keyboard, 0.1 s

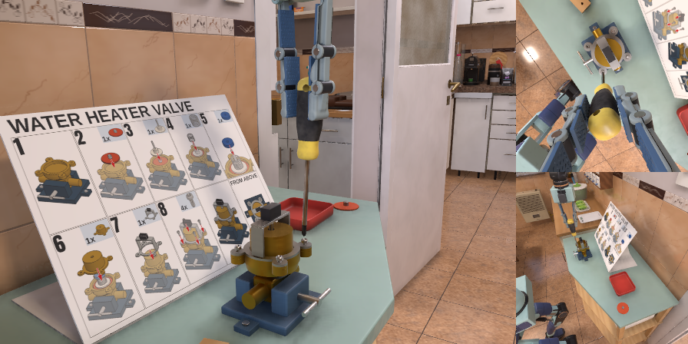R 55 42 548, 0 100 0, -65 0 76, 33. Base. Camera 1157, -1 23 97, 100 3 0

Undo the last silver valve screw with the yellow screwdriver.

> a1 w1 e13 x9
